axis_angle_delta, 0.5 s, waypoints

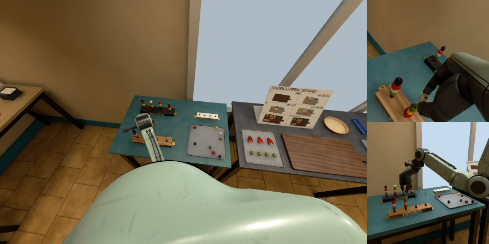R 618 75 178, 1 13 -99, 100 -7 0, 7, tips 20 37 148, 22 72 150, 8 53 76, -13 51 67. Base. Camera 97 -24 927, 53 -19 -83, -34 -94 0

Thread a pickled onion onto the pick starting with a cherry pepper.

position: 0.0 0.2 -2.9; gripper: 0.0; thumb: 0.1 1.1 -0.3; index: 0.1 -0.9 -0.3; middle: 0.0 0.0 0.0; ring: 0.0 0.0 0.0
base: 0.0 0.0 0.0
